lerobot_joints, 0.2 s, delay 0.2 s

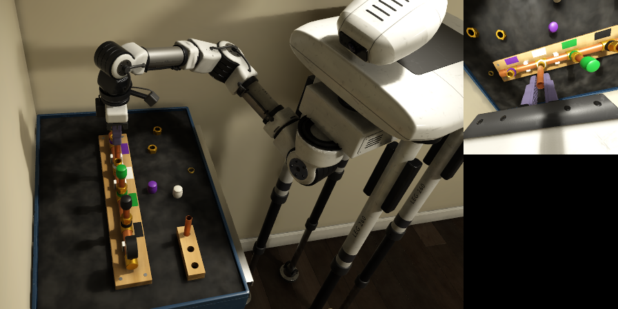R joints 83 107 -72 92 -72 107 35, 656 -281 149, 0 0 -100, 34 94 0, 13. Torso joints 627. Base. Camera 975 502 923, -49 -54 -69, -82 55 15
{"j1.pos": 82.7, "j2.pos": 106.6, "j3.pos": -72.2, "j4.pos": 92.0, "j5.pos": -71.9, "j6.pos": 106.5, "j7.pos": 34.5, "grip.pos": 12, "t1.pos": 627.1, "forward.pos": 0.0, "left.pos": 0.0, "turn_left.pos": 0.0}

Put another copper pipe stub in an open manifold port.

{"j1.pos": 83.0, "j2.pos": 107.2, "j3.pos": -73.6, "j4.pos": 92.7, "j5.pos": -71.2, "j6.pos": 104.8, "j7.pos": 34.6, "grip.pos": 0, "t1.pos": 626.7, "forward.pos": 0.0, "left.pos": 0.0, "turn_left.pos": 0.0}
